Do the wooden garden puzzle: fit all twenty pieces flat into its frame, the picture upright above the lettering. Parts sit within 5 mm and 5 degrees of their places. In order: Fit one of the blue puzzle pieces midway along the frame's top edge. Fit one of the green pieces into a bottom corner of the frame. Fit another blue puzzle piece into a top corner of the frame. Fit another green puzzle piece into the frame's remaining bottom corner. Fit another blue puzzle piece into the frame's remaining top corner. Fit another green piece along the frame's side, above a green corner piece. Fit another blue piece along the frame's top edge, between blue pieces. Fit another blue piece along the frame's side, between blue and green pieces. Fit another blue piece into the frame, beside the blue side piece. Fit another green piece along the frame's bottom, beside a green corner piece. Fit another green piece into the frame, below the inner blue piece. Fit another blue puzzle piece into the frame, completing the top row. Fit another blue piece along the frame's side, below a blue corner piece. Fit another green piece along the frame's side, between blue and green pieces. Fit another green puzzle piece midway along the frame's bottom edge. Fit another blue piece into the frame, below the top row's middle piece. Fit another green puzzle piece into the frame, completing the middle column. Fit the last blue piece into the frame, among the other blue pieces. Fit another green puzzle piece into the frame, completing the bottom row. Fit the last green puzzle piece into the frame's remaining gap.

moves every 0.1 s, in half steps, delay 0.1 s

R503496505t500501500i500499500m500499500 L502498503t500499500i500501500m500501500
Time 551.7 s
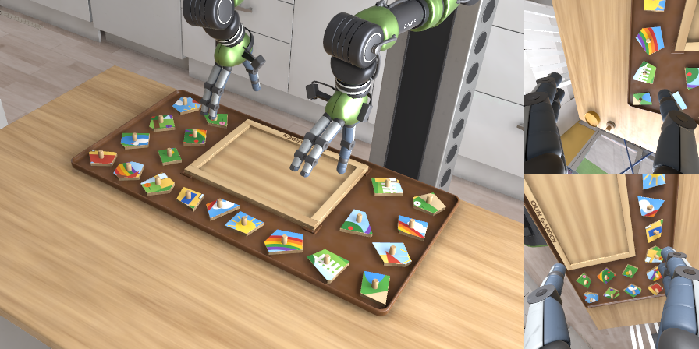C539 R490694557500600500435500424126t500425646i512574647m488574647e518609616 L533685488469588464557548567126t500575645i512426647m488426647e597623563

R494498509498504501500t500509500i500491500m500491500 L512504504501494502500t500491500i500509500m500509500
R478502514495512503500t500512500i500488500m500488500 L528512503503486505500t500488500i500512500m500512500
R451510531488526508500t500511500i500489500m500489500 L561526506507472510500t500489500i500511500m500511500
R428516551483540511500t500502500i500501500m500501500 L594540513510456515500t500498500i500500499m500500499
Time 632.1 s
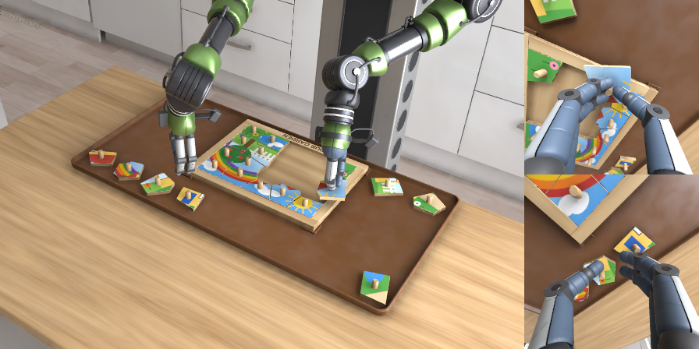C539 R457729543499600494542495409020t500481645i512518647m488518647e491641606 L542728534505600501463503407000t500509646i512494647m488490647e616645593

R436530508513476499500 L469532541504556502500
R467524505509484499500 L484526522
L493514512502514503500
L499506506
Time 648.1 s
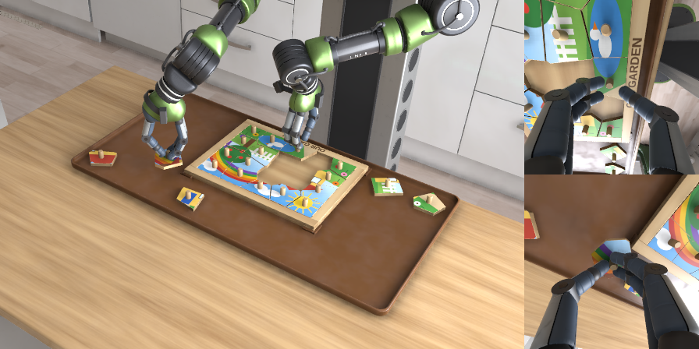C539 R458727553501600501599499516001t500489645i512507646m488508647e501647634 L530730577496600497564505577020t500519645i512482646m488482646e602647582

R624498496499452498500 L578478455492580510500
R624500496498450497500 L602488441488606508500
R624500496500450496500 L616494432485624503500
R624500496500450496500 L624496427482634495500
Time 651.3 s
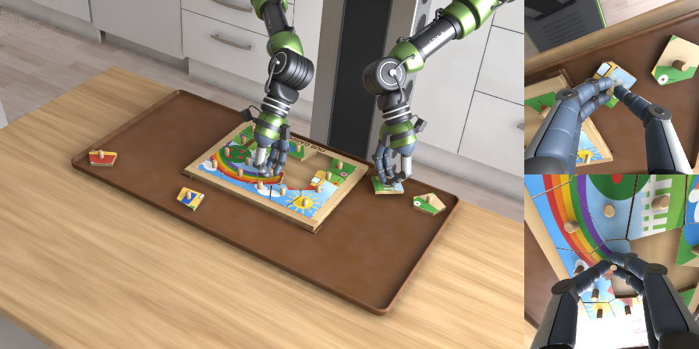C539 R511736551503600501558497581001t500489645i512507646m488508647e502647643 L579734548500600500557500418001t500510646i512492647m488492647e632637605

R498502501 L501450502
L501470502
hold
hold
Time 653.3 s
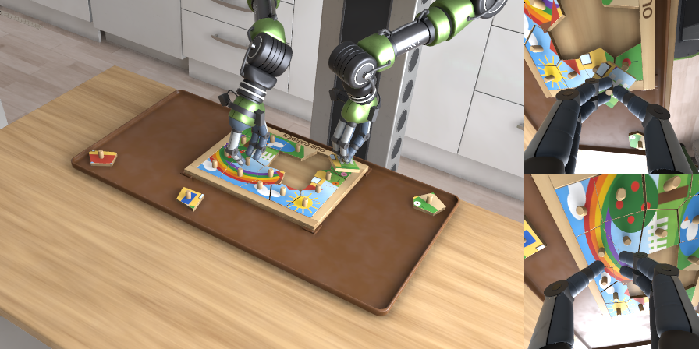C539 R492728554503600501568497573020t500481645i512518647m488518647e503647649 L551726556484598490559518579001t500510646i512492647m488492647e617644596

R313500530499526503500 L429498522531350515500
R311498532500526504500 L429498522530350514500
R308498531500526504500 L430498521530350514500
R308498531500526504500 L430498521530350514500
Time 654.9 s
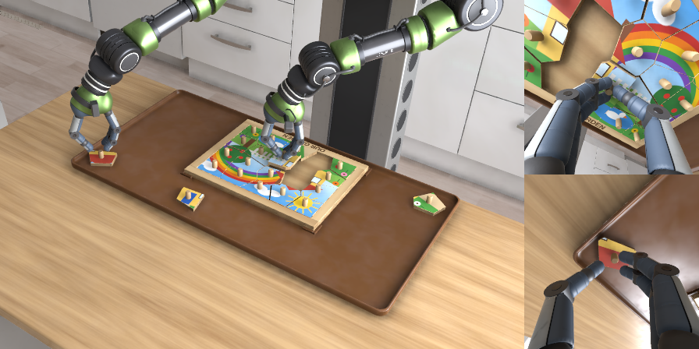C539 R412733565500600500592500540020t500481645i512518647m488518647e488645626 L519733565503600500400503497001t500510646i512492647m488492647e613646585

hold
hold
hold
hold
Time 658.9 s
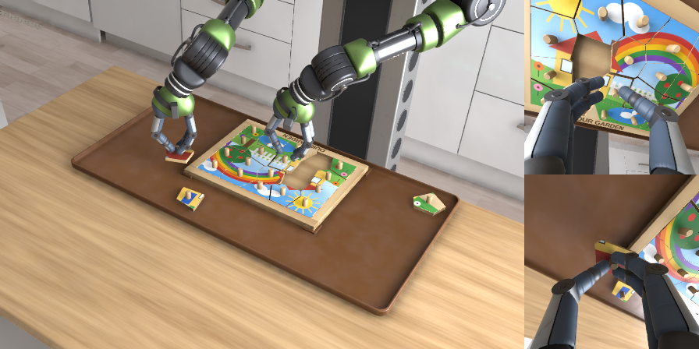C539 R463727557501600500599499516001t500489645i512508647m488507646e503647640 L523728556492600496409494541020t500519645i512482647m488482647e615645592

R636500479501518497500 L624494413476614504500
R638498478501518497500 L649496413477616494500
R638498478501518497500 L666498414476616485500
R638498478501518497500 L678498414477616479500
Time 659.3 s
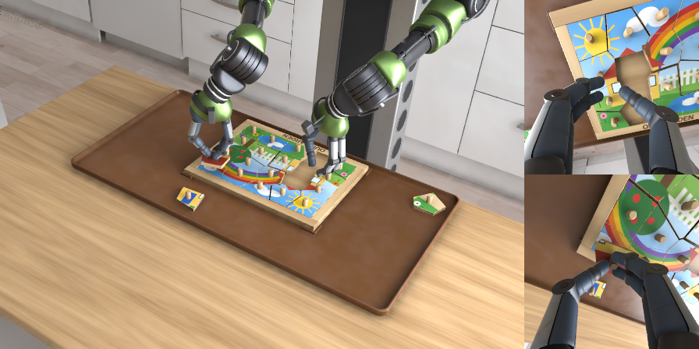C539 R484727554501600500600499506001t500489645i512508647m488507646e502647638 L544727542487599490450502586020t500519645i512482647m488482647e609645598

R637500480501520494500 L687498413478616474500
R636500479501520494500 L697500425484616468500
R638500478501520494500 L706502446491616463500
R632504479502518496500 L698508479502612466500
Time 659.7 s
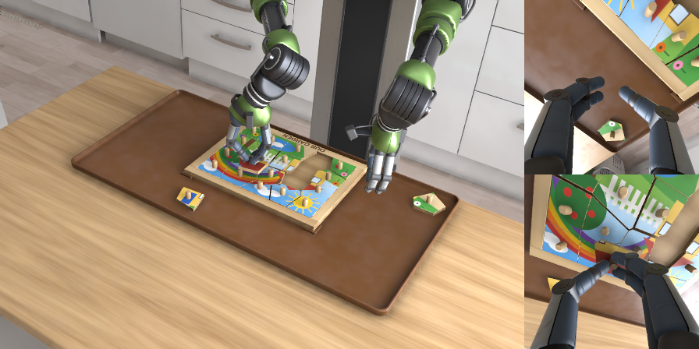C539 R505727551503600500600497495001t500489645i512508647m488507646e504647631 L574727529491599486511515598020t500519645i512482647m488482647e602646599

R624514482502516496500 L678514514512604471500
R598524486501514497500 L636524538519586478500
R570532491501512497500 L591532549521564484500
R540528496 L551530538514540489500
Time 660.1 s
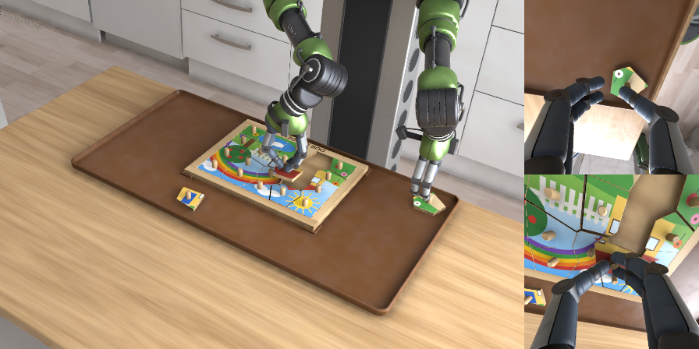C539 R522731548503600500599497487001t500489645i512508647m488507646e509646622 L597730533497600496557505582020t500519645i512482647m488482647e599645601

L525520524507522493500
L509508511
R503502501
hold
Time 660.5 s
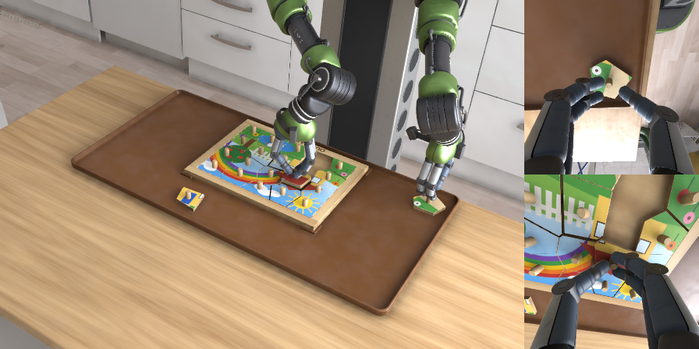C539 R525733548504600500599496485001t500489645i512508647m488507646e510645620 L600733536499600500565500576020t500519645i512482647m488482647e599645602

hold
hold
hold
hold
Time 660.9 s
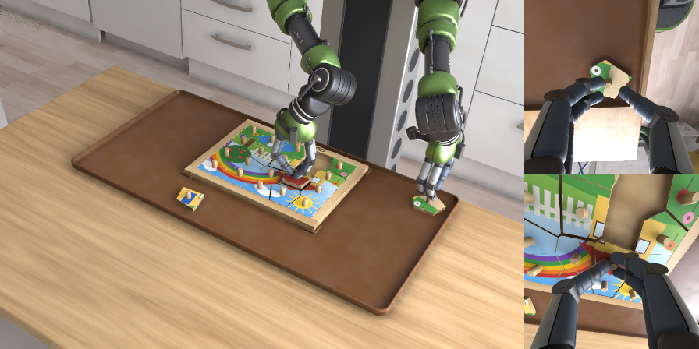C539 R525733548504600500599496486001t500489645i512508647m488507646e510645620 L600733536500600500565500576020t500519645i512482647m488482647e599645602

L498498501
hold
hold
hold
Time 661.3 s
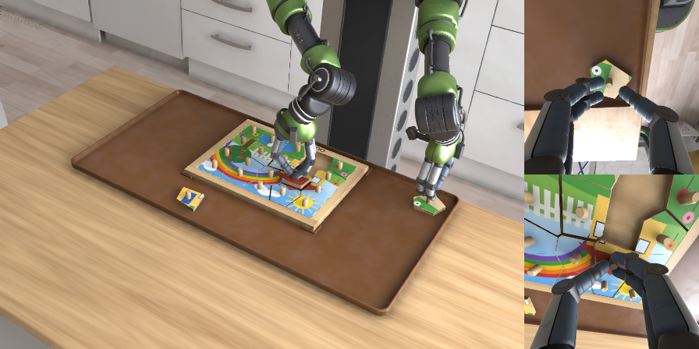C539 R525733548504600500599496486001t500489645i512508647m488507646e510645620 L600733536500600500565500576020t500519645i512482647m488482647e600645602

R499500503500502500500 L499512503t500495500i500505500m500506500
R499502506 L498524501
R499504506 L498530501t500495500i500505500m500506500
R499506503 L500524500t500495500i500505500m500506500
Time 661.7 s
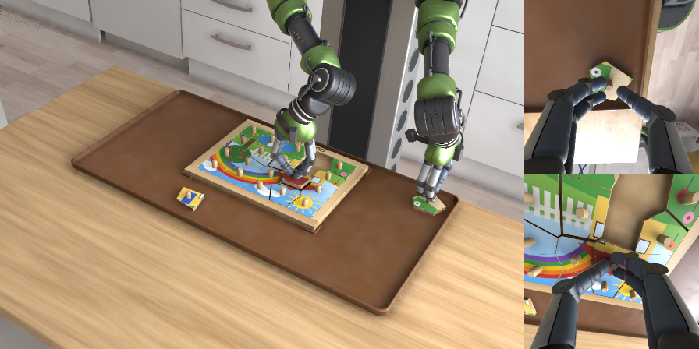C539 R525733548504600500599496485001t500489645i512508647m488507646e510645620 L600736536500600500565500576011t500514645i512486647m488487647e599645601

R499510503 L499514503t500495500i500505500m500506500
R498512501 Lt500495500i500505500m500506500
R499512503 L499502503t500495500i500505500m500506500
R498510501 Lt500498499i500501499m500502499
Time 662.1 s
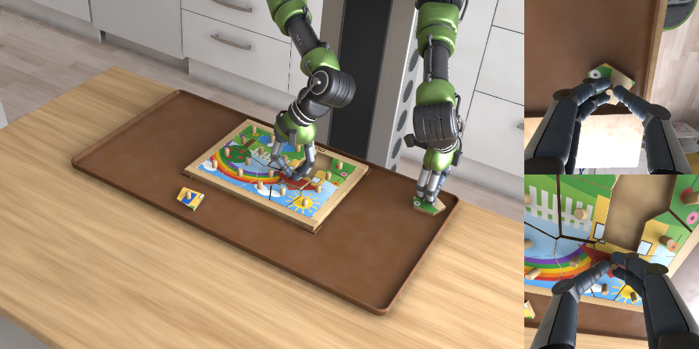C539 R525735548504600500599496485001t500489645i512508647m488507646e510645619 L600738536500600500565500576002t500510646i512491647m488492648e599645600

Lt500497498i500502498m500502498
R497504499 L501498502t500498498
L501482502i500502499
R497500499 L501464502
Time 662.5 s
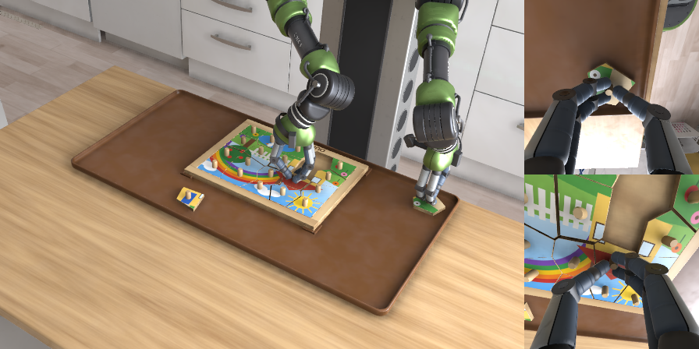C539 R524736548504600500599496485001t500489645i512508647m488507646e510645619 L600737536500600500565500576001t500510645i512491646m488493646e599645600

R498500501 L499446503
L499436503
R498502501 L499448503
hold
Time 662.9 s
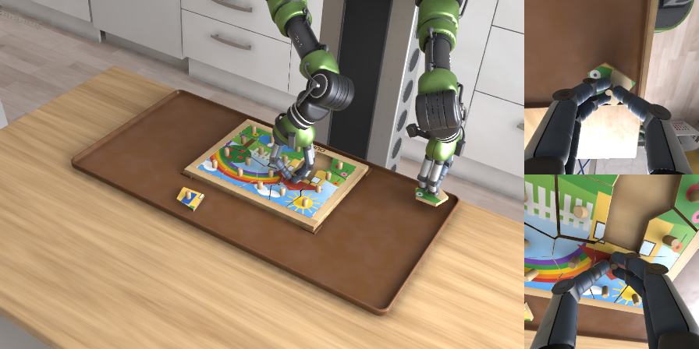C539 R524736548504600500599496485001t500490645i512508647m488507646e510645619 L600729536500600500565500576001t500510645i512490646m488493646e600645603

hold
hold
R499500503
hold
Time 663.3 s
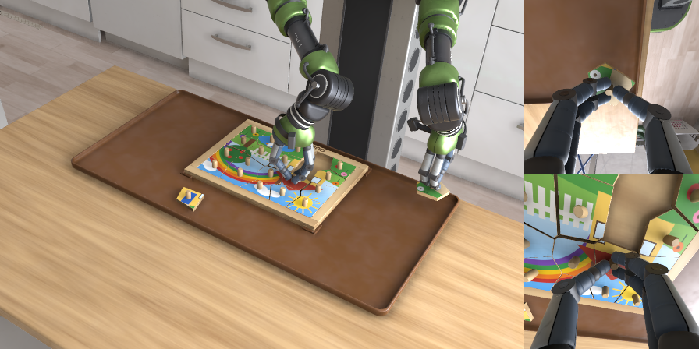C539 R524736548504600500599496485001t500490645i512508647m488507646e510645619 L600727536500600500565500576001t500510645i512490646m488493646e600645604

L496498498499498498500
Rt500499500i500500499m500501500 L480496480490484499500
Rt500495500i500506499m500507500 L458492458481468503500
Rt500492501i500509500m500510501 L426488429469450511500
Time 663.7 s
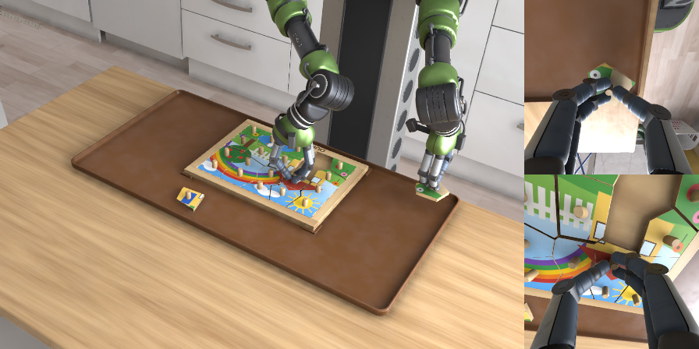C539 R524736548504600500599496485003t500488645i512509646m488509646e510645619 L598727533500600496560503580001t500510645i512490646m488493646e600645603

R498496501t500493500i500509500m500510500 L399486417463438517500
R500480500t500495500 L374486441470430524500
R498462501m500503500 L359490484483424530500
R487452499 L353492531498422534500
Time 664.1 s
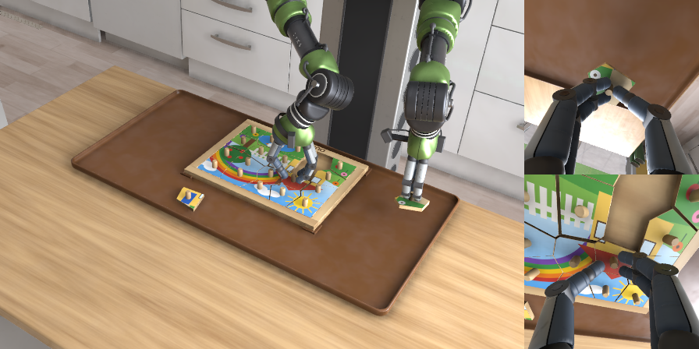C539 R524734548504600500599496485020t500481645i512518646m488518646e510645619 L580725522495598478528522594001t500510645i512491646m488493646e602646598

R472454497501500502500 L354496561508422535500
R442468487 L357498581516422535500
R412484478 L361498587521422532500
R385494469499500503500 L368498590524422530500
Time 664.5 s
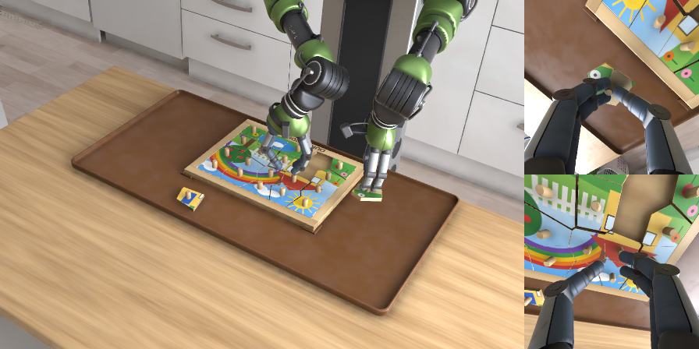C539 R517729546504600501599496485020t500481645i512518646m488518647e508646621 L558725532488597479483519597001t500510645i512491646m488493646e607645600

R366498465 L373498591526422529500
R357498463 L379498592526422526500
R353498464499498506500 L388500596527422520500
R353498464 L412502600528422513500
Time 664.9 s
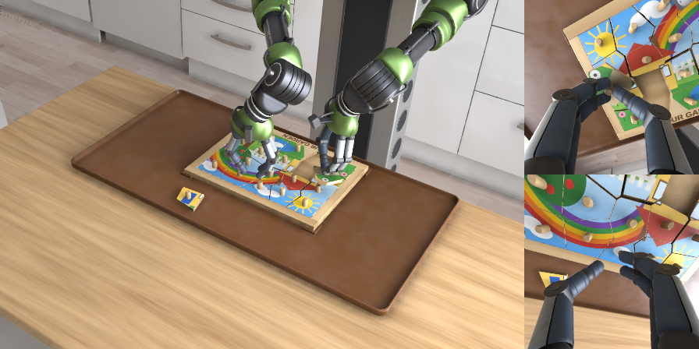C539 R496728540503600501599497485020t500481645i512518646m488518647e504645618 L538725545483597485443503582001t500510645i512491646m488493646e613644599

R355498463 L443506603527422502500
R364504466 L487520601526424488500
R380508468499500506500 L523532595524430478500
R409520478 L546540575517444475500
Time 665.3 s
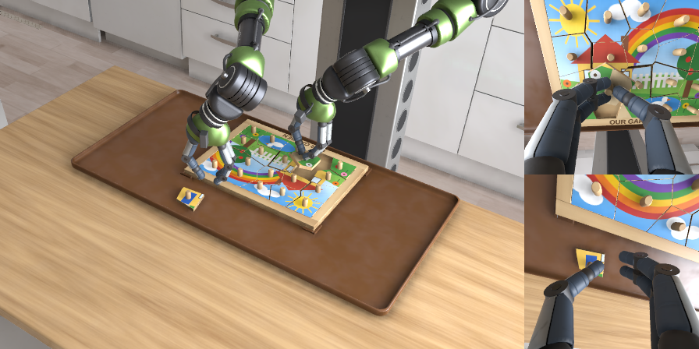C539 R474729534502600501599498486020t500481645i512518646m488518647e499643611 L532728561492599493415496552001t500510645i512491646m488493646e622643596

R441526486 L550540556511458476500
R470522493 L537528531
L522514516502488492500
hold
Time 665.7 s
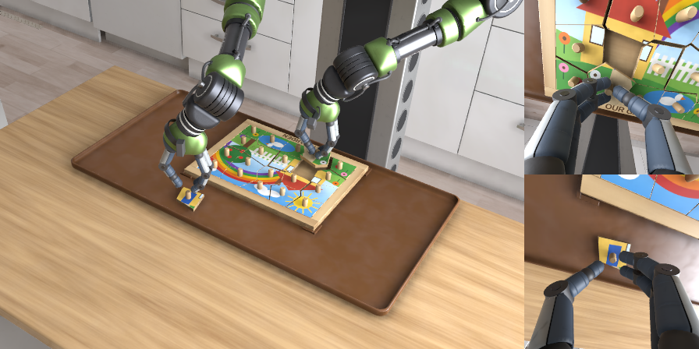C539 R466733532500600500599500486020t500481645i512518646m488518647e497642607 L539733567503600498407503536001t500510645i512491646m488493646e626642594

L502500503
hold
hold
R500514500t500504500i500496500m500496500 L499502503500498500500
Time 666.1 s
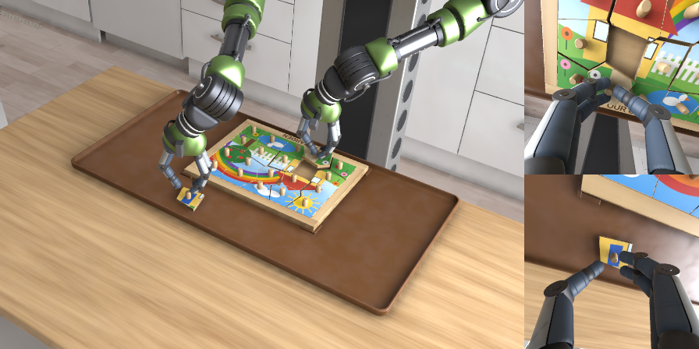C539 R466733532500600500599500485020t500481645i512518646m488518647e497642607 L539733568503600498407504536001t500510645i512491646m488493646e626642594

R500526500m500495500 L499502503501498502500
R500530500t500504500i500496500m500495500 L499506503
R500524500t500504500i500495500m500495500 L501508502
R500514500t500504500m500495500 L501510502
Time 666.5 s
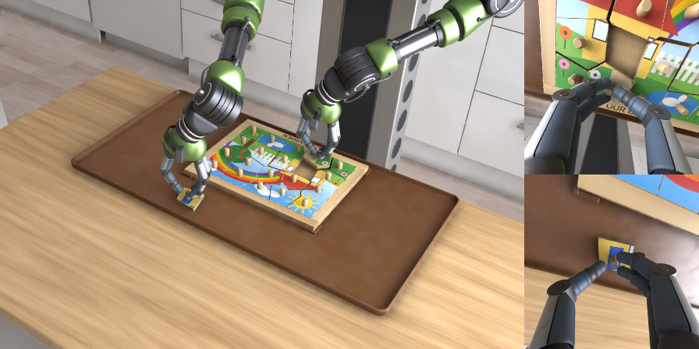C539 R466737531500600500599500485011t500485645i512514646m488513647e497641604 L539734568503600499406503535001t500510645i512491646m488493646e626642594

Rt500504500i500495500m500495500 L501512502
Rt500504500i500495500m500495500 L501512502
Rt500504500i500495500m500494500 L503510501
Rt500501500i500499500m500499500 L503506501
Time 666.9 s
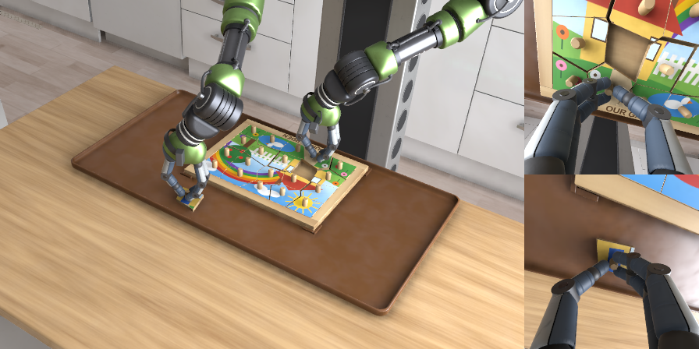C539 R466738531500600500599500485002t500489646i512509647m488508647e496640603 L539736568503600499406503535001t500510645i512491646m488493646e625642594

R501496502t500502499i500499499m500498499 L503504501
R501484502 L504502502
R499466503t500504499i500497499m500496499
R499446503 L504500502
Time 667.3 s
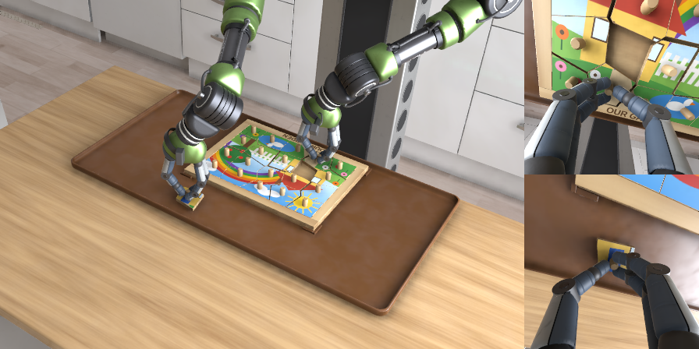C539 R466736531500600500599500485002t500490645i512509647m488508647e497641604 L540736568503600499406503535001t500510645i512491646m488493646e625642594

R500436504 L503502501
R501448502
R502470503
L501500502
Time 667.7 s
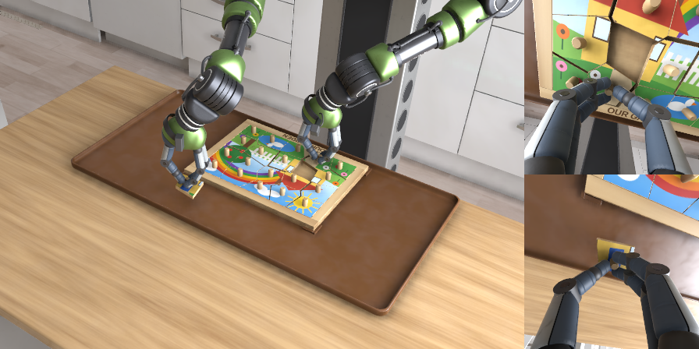C539 R466728531500600500599500486001t500490646i512509647m488506647e497642609 L540736568502600498406503535001t500510645i512491646m488493646e625642594

hold
hold
hold
Lt500499500i500501500m500501500
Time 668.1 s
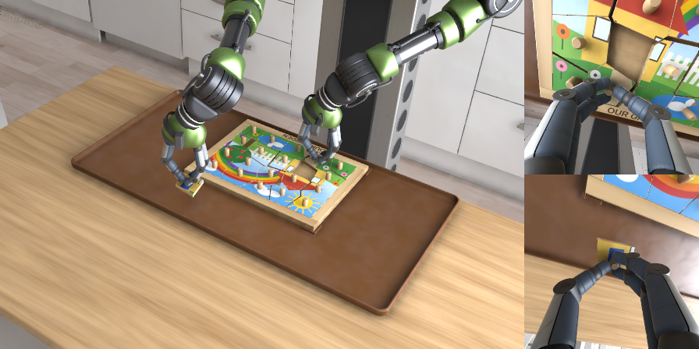C539 R466728531500600500599500485000t500490646i512509647m488506647e497642609 L540736568503600499406503535001t500510645i512491646m488493646e626642594

Lt500499500i500500501m500501500
Lt500502500i500498500m500498500
Lt500503500i500497500m500497500
Lt500504500i500496500m500495500
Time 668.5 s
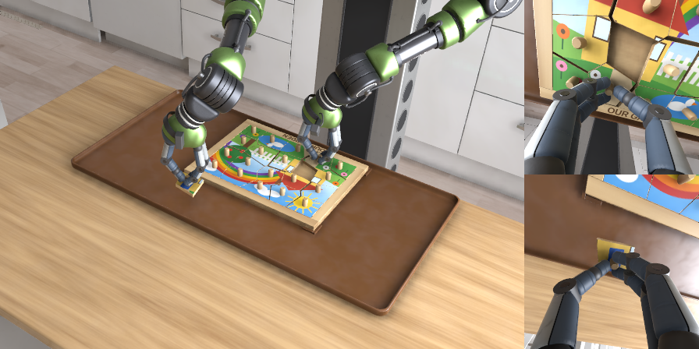C539 R466728531500600500599500485000t500490646i512509647m488506647e497642609 L540737568503600498406503535004t500512645i512489646m488491646e626642594

Lt500507500i500492500m500490500
Li500494500m500492500
hold
hold
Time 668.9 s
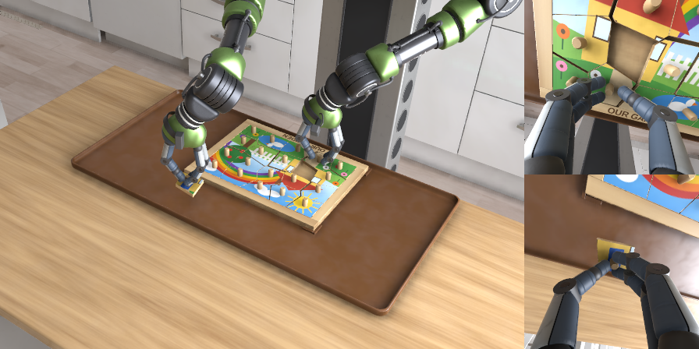C539 R466728531500600500599500485000t500490646i512509647m488506647e497642609 L540737568503600499406503535018t500518645i512483647m488483646e626642594

hold
hold
hold
R508496497498510501500 L501490502
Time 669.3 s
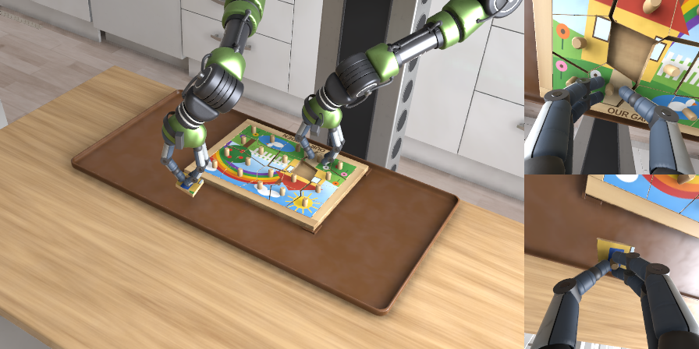C539 R466728531500600500599500485000t500490646i512509647m488506647e497642609 L540737568503600499406503535020t500519645i512482647m488482646e626642594

R521496491494530502500 L501470502
R537494483489556502500 L500454496497498499500
R551492476484582501500 L498444482494494502500
R565492479483602499500 L497444459489488505500
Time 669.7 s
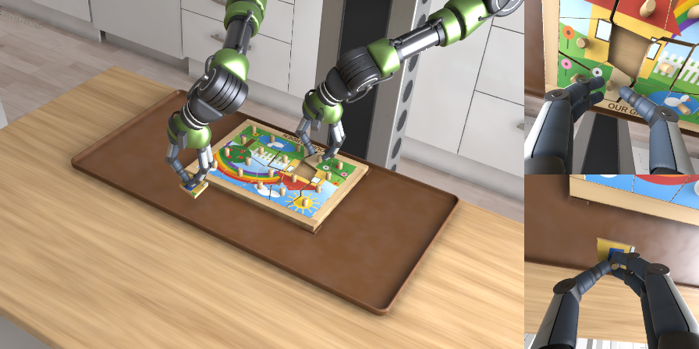C539 R471727529499600495593500463000t500490646i512509647m488506647e498641605 L540731567503600497406503534020t500519645i512482647m488482646e627641595

R577494493487616494500 L496448431485482507500
R586496511492624491500 L493442404480476510500
R592498524495628489500 L490426385479474511500
R595498534497628488500 L490410373475470513500
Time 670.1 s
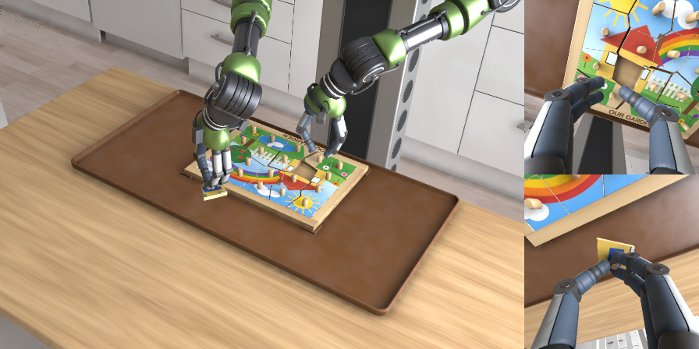C539 R483727529497599489552493415000t500490646i512509647m488506647e500639600 L539722554498599489403501523020t500519645i512482647m488482646e626641600

R598498537499628487500 L490398366475470513500
R599498539497628485500 L490396363474470515500
R600498538499630484500 L492394362475470516500
R600498538498630482500 L493410367475472516500
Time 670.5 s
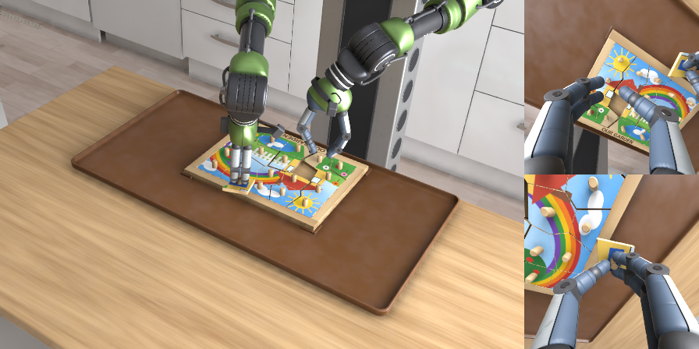C539 R499726534496599490485489402000t500490646i512509647m488506647e501641604 L537706532493597476400495508020t500519645i512482647m488482646e620642604

R600498538498630482500 L491434372478472517500
R600500538496630483500 L493462390479476516500
R601500539496630483500 L494482413483478514500
R601500546499630484500 L496494443488484510500
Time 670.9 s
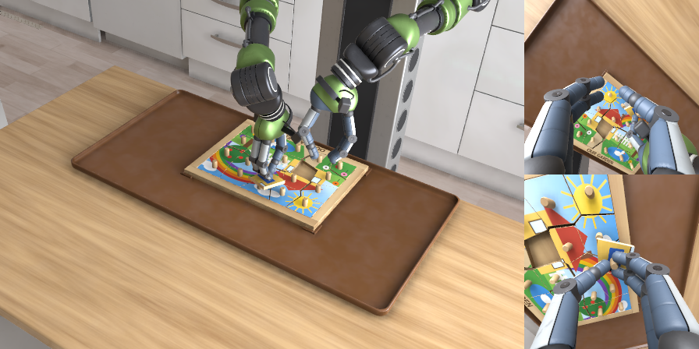C539 R514727540496600491425491435000t500490646i512509647m488506647e503645616 L536698513489593464401487495020t500519645i512482647m488482646e613644602

R600500555500630486500
R590506566505626490500
R578516576507618493500
R560526575508598497500 L500498500497500499500
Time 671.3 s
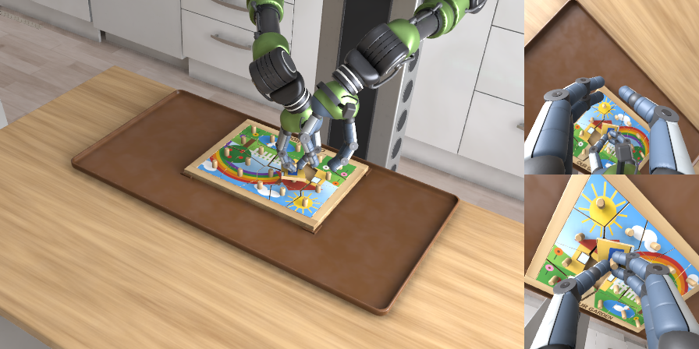C539 R528728549496600496400496497000t500490646i512509647m488506647e503647633 L536698509488591461402484491020t500519645i512482647m488482646e612644601

R540534565507570500500
R523532547504542500500
R510522527502522499500
L501500502
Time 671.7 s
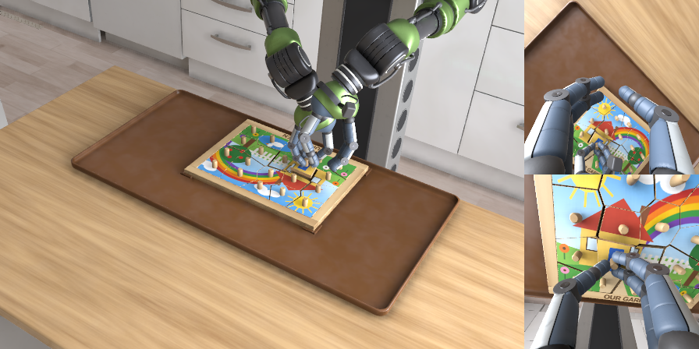C539 R533733558496600501404495528000t500490646i512509647m488506647e502647642 L536698509489591460402484491020t500519645i512482647m488482646e612644601

hold
R501500502
hold
hold
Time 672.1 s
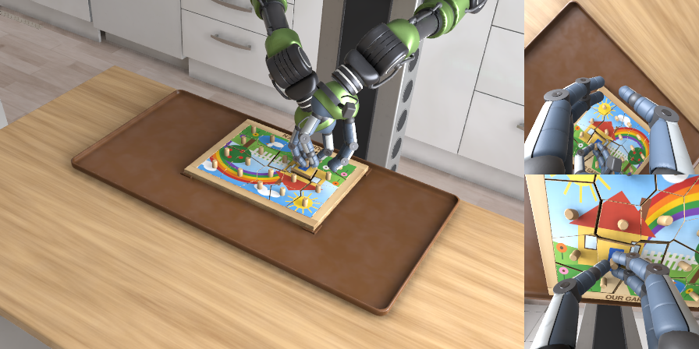C539 R533733558496600501404496529000t500490646i512509647m488506647e502647642 L536698509489591460402484491020t500519645i512482647m488482646e612644601

R501502502
R501506502500498500500
R501510502
R501512502
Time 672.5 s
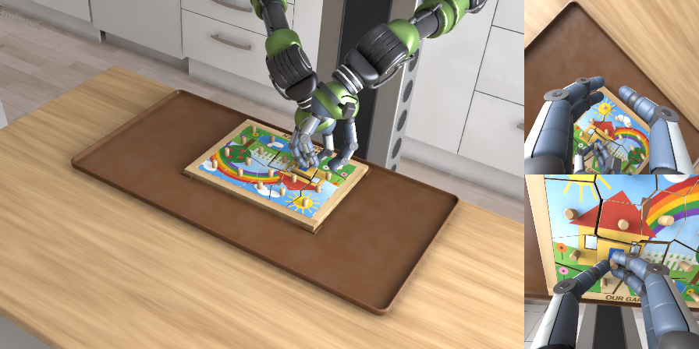C539 R534734558496600501404496529000t500490646i512509647m488506647e502647642 L536698509489591460402484491020t500519645i512482647m488482646e612644601

R499512503
R500510504
R500508507500502500500
R501504509
